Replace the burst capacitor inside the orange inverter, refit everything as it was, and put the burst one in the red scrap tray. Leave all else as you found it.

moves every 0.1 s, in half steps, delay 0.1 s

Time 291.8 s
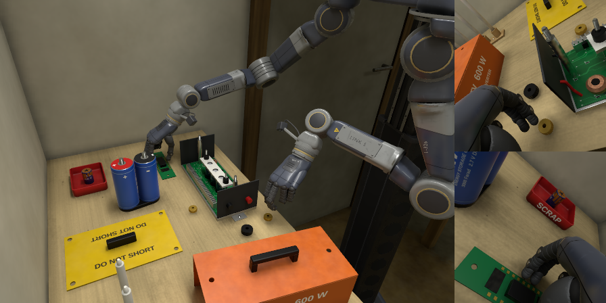C531 R446645478500600501410500456032t515523625i523570626m507570626r490540566l479539559e535581529 L539636416500600500575500566038t515480624i523427625m506427625r490460566l478461560e617600382

R502502500
hold
hold
Rt500505500i500495500m500495500
Ri500494500m500494500
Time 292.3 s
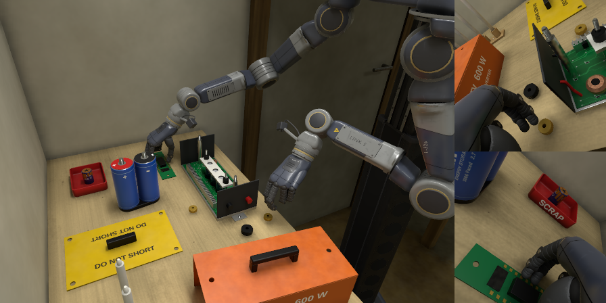C531 R446646478500600500410500456030t515524625i523569626m507569626r490540566l479539559e535581528 L539636416500600500575500566038t515480624i523427625m506427625r490460566l478461560e617600382

Rt500505500i500494500m500494500
Rt500505500i500494500m500494500
Rt500505500i500494500m500494500
Rt500501499i500498499m499498499
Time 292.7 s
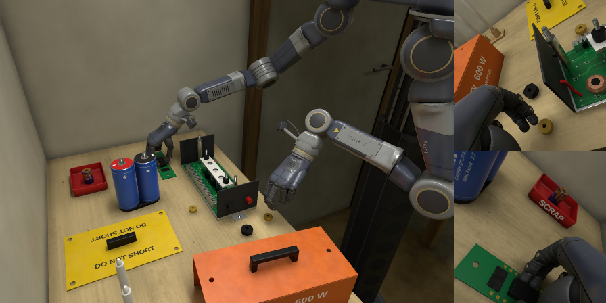C531 R446646478500600500410500456020t515528625i524563626m507563626r490540566l479539559e535581528 L539636416500600500575500566038t515480624i523427625m506427625r490460566l478461560e617600382

Rt501511497i499495498m499496498r500500499l500500499
Rt502521493i499492497m499492496r500500497l500500497
R502496500t502527490i498488496m499489495
R502482500t502525491r500500497l501500498
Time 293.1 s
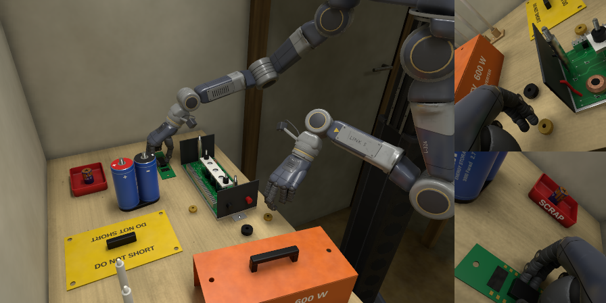C531 R446646478500600500410500456017t515530624i523562625m506562625r490540563l479540557e536581528 L539636416500600500575500566038t515480624i523427625m506427625r490460566l478461560e617600382

R502466500t502525491i498487495m500487494r500500497l501501498
R502442500l501501498
R504424498r500500497l500500498
R511410493m499488495l500500498e494480523
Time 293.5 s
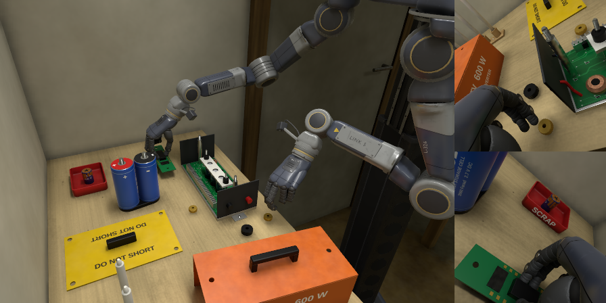C531 R446634478500600500410500456016t515530624i523562625m507562625r490540560l479540554e535579531 L539636416500600500575500566038t515480624i523427625m506427625r490460566l478461560e617600382

R523408488r500501497l500500498e496480524
R546422474e506492518
R569442460l500501498e515508511
R580460453r499501498e520516504
